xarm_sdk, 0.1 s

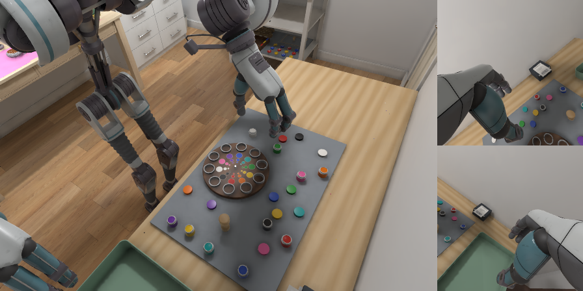R 606 -558 438, -1 -1 -100, 100 9 -1, 84, tips 22 6 153, 30 110 155, 6 110 154. L 715 -70 391, -1 0 -100, -98 17 1, 84, tips 21 -6 153, 30 -110 155, 6 -110 154. Base. Camera 930 -487 846, -42 50 -76, 82 56 -8
right.set_servo_cartesian([605.7, -557.8, 437.6, -179.4, 0.2, 95.1])
right.set_gripper_position(597)
right.move_thumb(21.6, 5.8, 153.2)
right.move_index(29.7, 109.8, 155.0)
right.move_middle(5.9, 109.7, 154.5)
left.set_servo_cartesian([715.0, -70.0, 390.8, 179.3, -0.1, -100.0])
left.set_gripper_position(597)
left.move_thumb(21.3, -5.8, 153.3)
left.move_index(29.7, -109.9, 154.9)
left.move_middle(6.0, -109.7, 154.4)
base.move(0.0, 0.0, 0.0)

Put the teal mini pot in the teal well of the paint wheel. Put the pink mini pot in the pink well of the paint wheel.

right.set_servo_cartesian([615.7, -525.2, 395.7, -180.1, 0.1, 97.1])
right.set_gripper_position(458)
right.move_thumb(21.6, 16.8, 153.2)
right.move_index(29.7, 99.3, 154.9)
right.move_middle(5.9, 98.7, 154.5)
left.set_servo_cartesian([730.8, -46.3, 343.6, 179.7, -0.5, -104.1])
left.set_gripper_position(458)
left.move_thumb(21.3, -16.8, 153.2)
left.move_index(29.7, -99.4, 154.9)
left.move_middle(6.0, -98.6, 154.4)
base.move(-0.1, 0.0, 0.0)
